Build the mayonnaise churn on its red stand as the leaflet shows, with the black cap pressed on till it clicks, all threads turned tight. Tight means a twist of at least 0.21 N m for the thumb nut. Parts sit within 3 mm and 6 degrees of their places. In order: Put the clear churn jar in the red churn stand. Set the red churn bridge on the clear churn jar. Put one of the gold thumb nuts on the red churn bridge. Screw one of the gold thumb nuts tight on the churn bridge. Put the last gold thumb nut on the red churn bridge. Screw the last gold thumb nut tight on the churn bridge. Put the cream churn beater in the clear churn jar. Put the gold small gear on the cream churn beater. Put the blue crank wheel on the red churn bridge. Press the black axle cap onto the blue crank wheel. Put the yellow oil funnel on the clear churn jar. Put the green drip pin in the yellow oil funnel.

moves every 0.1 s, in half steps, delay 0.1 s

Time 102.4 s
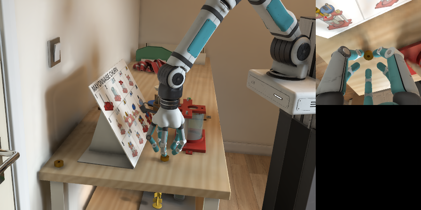C520 R515635517500600500600500509046t500469647i529490647m518525647r482525647l470490647e574495550

hold
hold
R501514503
R500530504t500502500i498501500m498498500r501498500l502501500
R500534504t500506500i494502500m496495500r503495500l505502500
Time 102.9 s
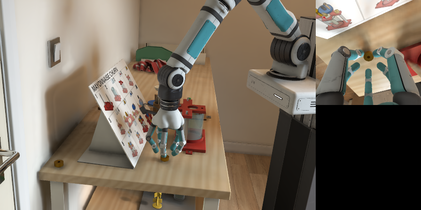C520 R515636517499600500600501509046t500469647i529490647m518525647r482525647l470490647e573496550

R501528503t500509500i491503500m495493500r505493500l508503500
R501516503500500500500t500510500i490503500m494491500r506491500l510503500
Rt500506500i494502500m496495500l511503500
Rt500506499i494502499m496495499r504495499l506502499
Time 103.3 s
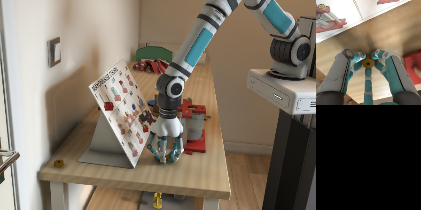C520 R515643517500600500600500509028t500478647i521493647m513518647r487518647l479493647e570500548

Rt500504498i495501498m497496498r503496498l503501498
Rt500508496i488504494m493490494r507491494l509503494
Rt500512493i482505489m489484489r511485489l516505490
Rt500514492i480506488m488483488r512484488l518506489
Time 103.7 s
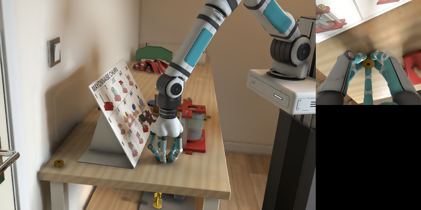C520 R515643518500600500600500509025t500480647i520494647m512517647r488516647l481494646e570500548

Rr512485489l517506490
Rt500513493
Rm488484489
R502494501
R502478501
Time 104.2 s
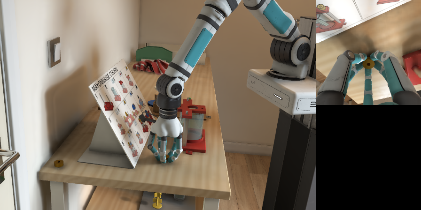C520 R515643518500600500600500509024t500480646i519494647m512516647r488516646l482494646e570500548

R502458504
R502430508500498500500
R504408514
R508398521
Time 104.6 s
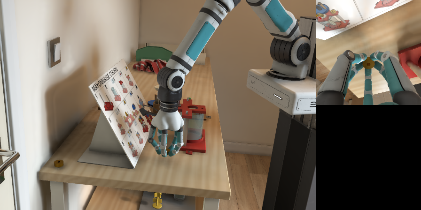C520 R515632518500600500599500510024t500480646i519494647m512516647r488516646l482494646e576492552

R514398531
R516402544
R518408557500502500500
R524420570500506500500
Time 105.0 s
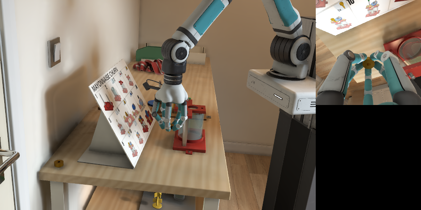C520 R518611526499600500599501510024t500480646i519494647m512516647r488516646l482494646e589480562

R528432579501508498500
R533444586501510498500i480505489r513486490l516505491
R533456594500512500500
R535470599500514500500
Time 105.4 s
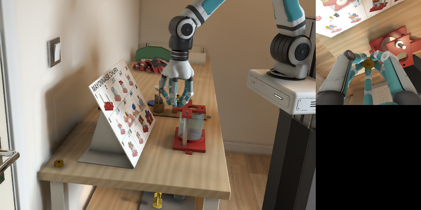C520 R524597543499600500600501503024t500480646i519494647m512516647r488516646l482494646e602472572

R535484602501516498500
R535498602501518498500
R536508600501520498500
R533524594503520499500
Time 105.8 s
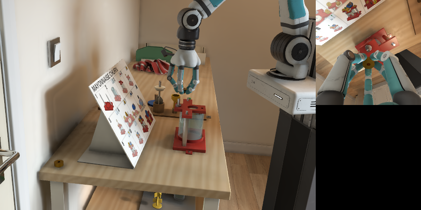C520 R531595564500600499600500491024t500480646i519494647m512516647r488516647l482494646e611469579

R529536582502518501500
R520540553500512500500
R510536527500506500500
R504522509
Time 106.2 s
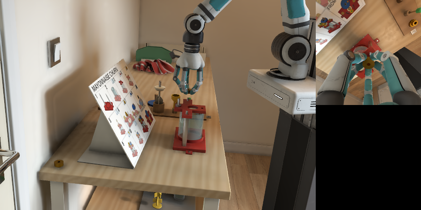C520 R537602578500600499598500480024t500480646i519494647m512516647r488516647l482494646e609469581

hold
hold
hold
R502500501
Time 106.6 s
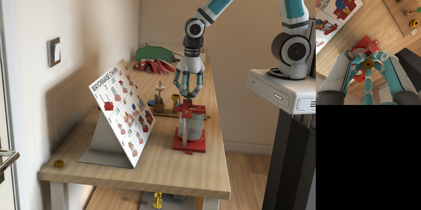C520 R537604579500600500598500479024t500480646i519494647m512516647r488516647l482494646e609470581

R502502501
R502504501
R502504501
R502504501
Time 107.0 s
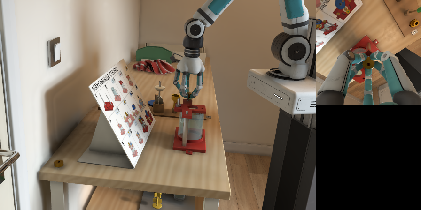C520 R537605579500600500598500480024t500480646i519494647m512516647r488516647l482494646e608470581

R501506503
R501508503
R502508501
R502506501
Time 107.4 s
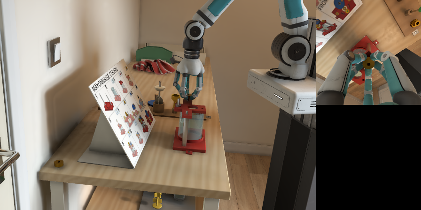C520 R537606579500600500598500479024t500480646i519494647m512516647r488516647l482494646e607470581

hold
hold
R502500501
R502498501500508500500
R502498501500544500500
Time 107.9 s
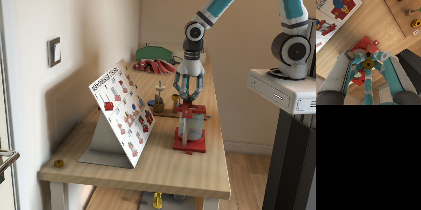C520 R537607579500600500598500480024t500480646i519494647m512516647r488516647l482494646e606470581

R502498501500584500500i480505488m487485489r513486490l516505492
R502498501500602500500
R502498501500606500500
R502498501500606500500
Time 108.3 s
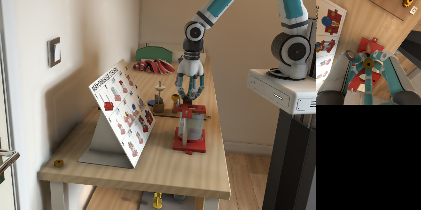C520 R537607579500600500569500427024t500480646i519493647m513516647r489517647l481495646e606470581

R502498501500606500500t501513493i481507488m486486489l517503491
R502498501500606500500
R502498501499608502500
R502498501499608502500
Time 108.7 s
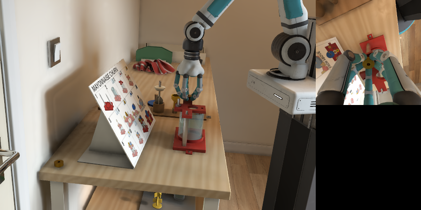C520 R537607579500600500507500400024t500480646i518493646m513516647r489517647l481495647e606470581

R502498501500606500500t501513493i481507489m485486489r511485490l517502491
R500498500498606499500
R500498500500606500500
R502498501500606500500
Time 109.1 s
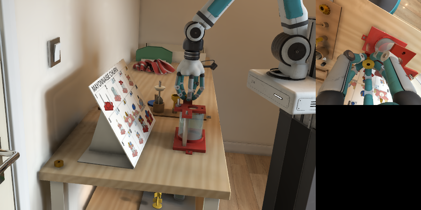C520 R537607579500600500427500432024t500480646i519494646m512516647r488516647l481494647e606470581

R502498501500606500500
R502498501500606500500
R502496501500606500500m488485490r514486490l517505491
R502496501499608502500
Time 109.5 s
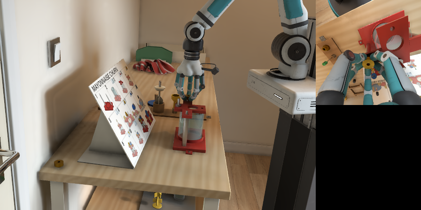C520 R537607579500600501400500503024t500480646i519494646m511517647r487516647l481493647e606470581

R502498501499608502500
R502498501500606500500
R500496500498606499500
R502496501499606502500
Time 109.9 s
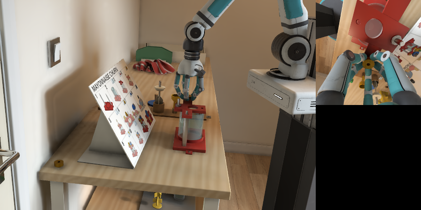C520 R537607579500600500432500573024t500480646i519494646m512516647r488516647l481494647e606470581

R502498501499606502500
R502496501500606500500
R501496503500608500500
R502498501500608500500
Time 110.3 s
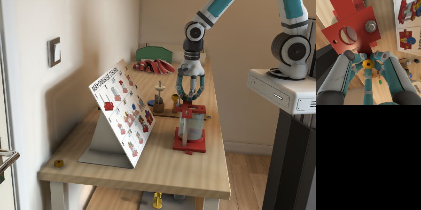C520 R537607579500600500494500600024t500480646i519494647m512516647r488516647l481494647e606470581

R502496501499606502500
R502496501499606502500
R502496501500606500500
R502496501500606500500t501512494i482505489r512486489l516504491
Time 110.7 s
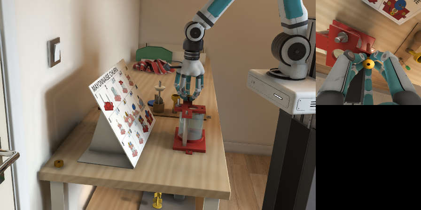C520 R537607579500600500567500574024t500480646i519494647m512516647r488516647l481494647e607470581

R502496501500580500500t500506497i491503495m494493495r506493495l508502496
R502496501500538500500t500499500i500501500m499500500r500500501l500500501
R502494501i501500500m500501500r500501500l499500500
hold
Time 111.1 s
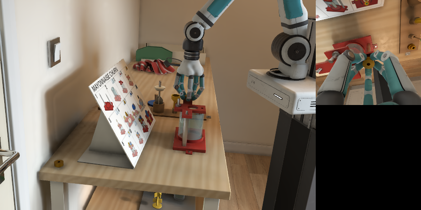C520 R537607579500600500596500527027t500479647i520494647m513517647r487517648l480494648e607470581

R502498501500472500500t500500499i500500499m500500499r500500499l500500499
R502498501500430500500t500499499i501500499m500501499r499501499l499499499
R501498503499402502500t500495499i505498499m503504499r496505499l494498499
R501498503499394502500t500494500i506497499m504505499l493497499
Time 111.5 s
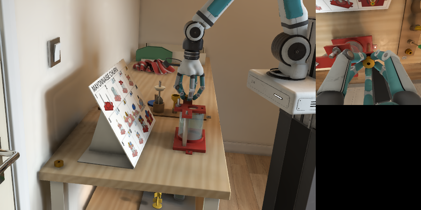C520 R537607579500600500582500557030t500478646i522494647m513519647r487518647l479493647e607470581

R502500501500394500500t500496501i504498500l495498500
R502500501500394500500m501502501
R502498501500392500500m500500501l500500501
R502498504500392500500
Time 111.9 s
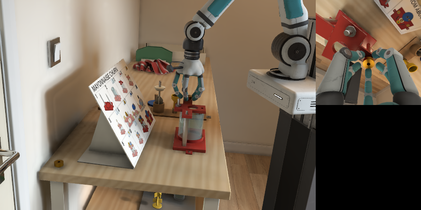C520 R537607579500600500517500599040t500473647i527491646m517523647r483523646l473491646e607470581

R503500502500394500500r501500500
R502500501500394500500
R502498501500394500500
R501498503500394500500
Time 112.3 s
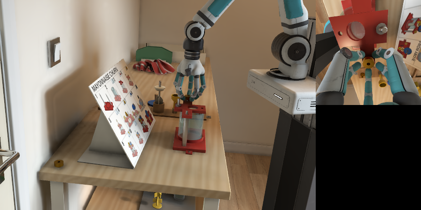C520 R537607579500600500450500587040t500473647i527491646m516523647r484523646l474491647e607470581

R501498503500394500500
R502498501500394500500
R502498501500394500500
R502500501500394500500
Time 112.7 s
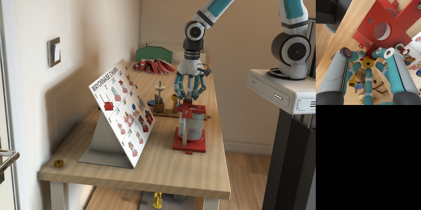C520 R537607579500600500401500516039t500473647i527491646m516523647r484523646l474491647e607470581

R501500503500394500500
R501498503500394500500
R502498501500394500500
R502498501500394500500
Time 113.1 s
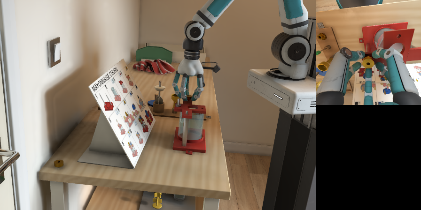C520 R537607579500600500419500442039t500473647i527491646m516523647r484523646l474491647e607470581

R502500501500394500500
R501500503500394500500
R501498503500394500500
R502498501499394502500
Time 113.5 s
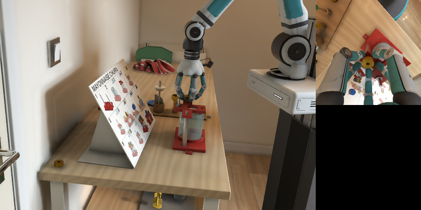C520 R537607579500600500474500403039t500473647i527491646m516523647r484523646l474491647e607470581

R502498501499394502500
R502498501500394500500
R501498503502392501500
R501500503500392500500
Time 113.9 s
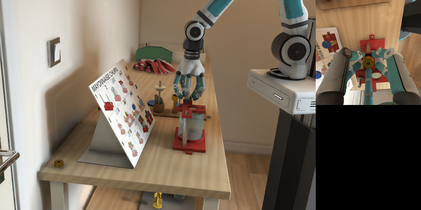C520 R537607579500600500550500414039t500473647i527491646m516523647r484523646l474491647e607470581

R502500501500394500500
R502500501500408500500t500503500i498500500m498497500r501498500l503501500
R502500501500446500500t500506500i495502500m496494500r503495500l506502500
R502502501t500509500i492503501m494492500r504493501l509503500
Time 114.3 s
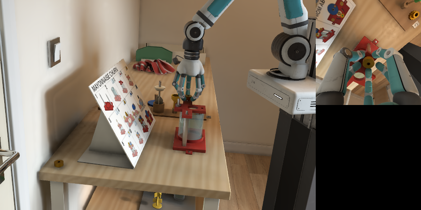C520 R537607579500600500597500477037t500474647i526491646m515521647r485522646l475492647e607470581

Rt500505499i490503500m496495499r506491500l506502499
Rt500501500i495501500m499499500r503496500l506502500
Rt500503499i497501498m497496498r502498498l504501498
Rt500509496i490503494m493490494r506492494l510503494
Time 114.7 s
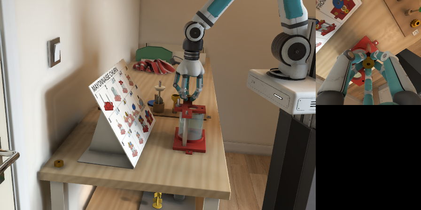C520 R537607579500600500598500479027t500478647i520493648m513518648r488517648l481493648e606470581

R501500503499512502500t500513493i484505490m489484490r510487490l516506490
R501498503499552502500t500515492i481506489m487483488r511485489l519506489
R502498501500588500500t500514493r511485490
R502498501500604500500l518505490
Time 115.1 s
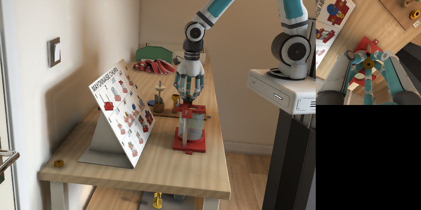C520 R537607579500600500590500455024t500480646i519494646m512516647r488516646l482494646e606470581

R502498501500606500500
R502498501500606500500
R502498501500606500500
R502498501500608500500
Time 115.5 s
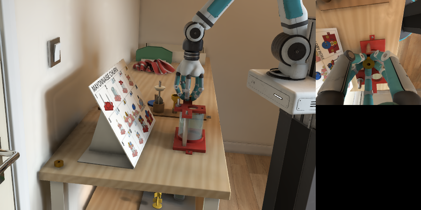C520 R537607579500600500523500403024t500480647i520494646m512516647r488516646l482494646e606470581

R502498501500608500500
R502496501499606502500
R502496501499606502500
R502498501500606500500
